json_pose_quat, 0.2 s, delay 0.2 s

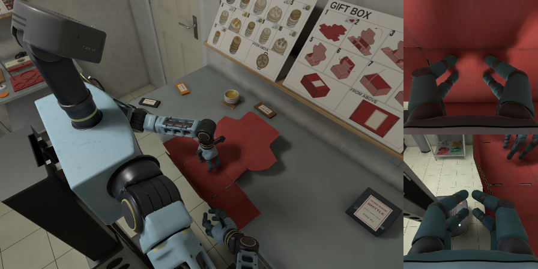R 242 -185 837, 4 85 -53, 100 -4 0, 4, tips 19 -11 131, 19 9 130, -19 10 131, -19 -11 131. L 395 23 818, 0 0 -100, -5 -100 0, 45, tips 19 31 131, 19 -31 131, -19 -31 132, -19 31 131. Base. Camera 45 -478 1703, 36 56 -75, 80 -60 -6
{"right": {"position": [0.242, -0.185, 0.837], "rotation": [0.335, -0.630, -0.606, -0.352], "gripper": 0.004, "thumb": [0.019, -0.011, 0.131], "index": [0.019, 0.009, 0.130], "middle": [-0.019, 0.010, 0.131], "ring": [-0.019, -0.011, 0.131]}, "left": {"position": [0.395, 0.023, 0.818], "rotation": [0.001, -1.000, 0.024, 0.002], "gripper": 0.045, "thumb": [0.019, 0.031, 0.131], "index": [0.019, -0.031, 0.131], "middle": [-0.019, -0.031, 0.132], "ring": [-0.019, 0.031, 0.131]}, "base": [0.000, 0.000, 0.000]}

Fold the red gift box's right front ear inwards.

{"right": {"position": [0.298, -0.162, 0.841], "rotation": [0.302, -0.594, -0.654, -0.357], "gripper": 0.006, "index": [0.019, 0.010, 0.131]}, "left": {"position": [0.394, 0.024, 0.811], "rotation": [-0.002, -1.000, 0.023, 0.000], "gripper": 0.046, "index": [0.019, -0.030, 0.132], "middle": [-0.019, -0.034, 0.133], "ring": [-0.019, 0.032, 0.132]}}
